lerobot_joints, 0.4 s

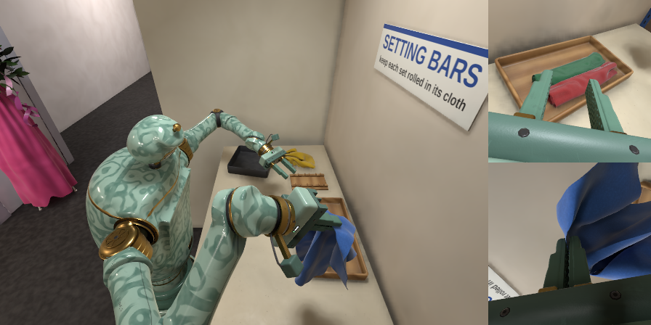R joints 114 59 -55 104 107 -91 -32, 592 -278 407, 83 30 -47, -47 -7 -88, 2. L joints 114 71 -102 124 -119 22 22, 564 177 183, 67 -66 -35, -70 -71 1, 40. Torso joints 227. Base. Camera 457 -608 786, -8 82 -57, 100 5 -5
{"right_j1.pos": 114.2, "right_j2.pos": 59.0, "right_j3.pos": -54.6, "right_j4.pos": 103.7, "right_j5.pos": 106.6, "right_j6.pos": -90.8, "right_j7.pos": -31.7, "right_grip.pos": 2, "left_j1.pos": 113.9, "left_j2.pos": 70.7, "left_j3.pos": -102.2, "left_j4.pos": 124.4, "left_j5.pos": -119.3, "left_j6.pos": 21.8, "left_j7.pos": 22.4, "left_grip.pos": 36, "t1.pos": 227.5, "forward.pos": 0.0, "left.pos": 0.0, "turn_left.pos": 0.0}

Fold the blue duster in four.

{"right_j1.pos": 114.3, "right_j2.pos": 59.3, "right_j3.pos": -54.6, "right_j4.pos": 103.9, "right_j5.pos": 106.7, "right_j6.pos": -90.6, "right_j7.pos": -31.8, "right_grip.pos": 0, "left_j1.pos": 114.1, "left_j2.pos": 70.8, "left_j3.pos": -102.3, "left_j4.pos": 124.6, "left_j5.pos": -118.9, "left_j6.pos": 21.9, "left_j7.pos": 21.9, "left_grip.pos": 36, "t1.pos": 226.9, "forward.pos": -1.2, "left.pos": 0.0, "turn_left.pos": 0.0}
